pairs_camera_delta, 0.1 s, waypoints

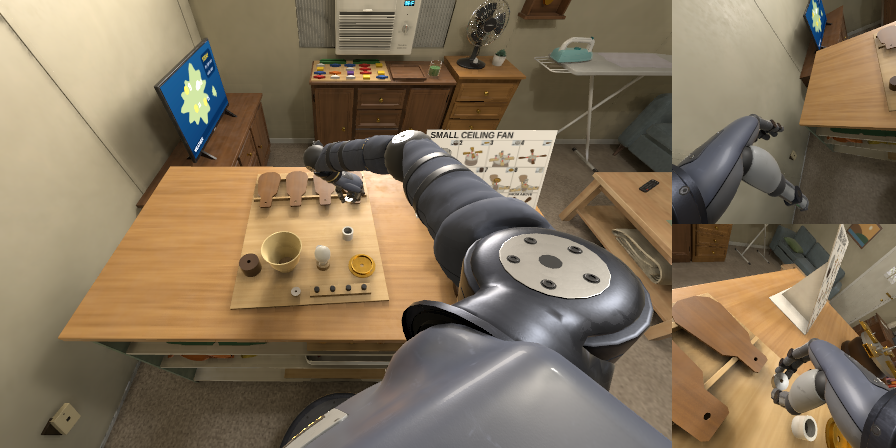R 44 -87 891, 0 63 78, 98 -16 13, 20, tips 15 28 124, 24 63 126, 6 63 126, -10 42 56, -22 42 51. L -466 208 195, 0 64 77, 64 59 -49, 96, tips 15 12 123, 21 -106 124, 4 -106 125, -13 -107 122, -28 -104 102. Base. Head -40 50. Camera 715, 0 -64 -77

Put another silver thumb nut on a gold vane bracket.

R: position x=+1 y=+0 z=+0 grip=-14 thumb thumb_x=+1 thumb_y=+15 thumb_z=-4 index index_x=-1 index_y=-8 index_z=-2 middle middle_x=+0 middle_y=-7 middle_z=-3 ring ring_x=+0 ring_y=+0 ring_z=+0 little little_x=+1 little_y=-1 little_z=+1 | L: position x=+0 y=+0 z=+0 | base forward=+0 left=+0 turn_left=-2.2 | head pan=+0.8 tilt=-0.4
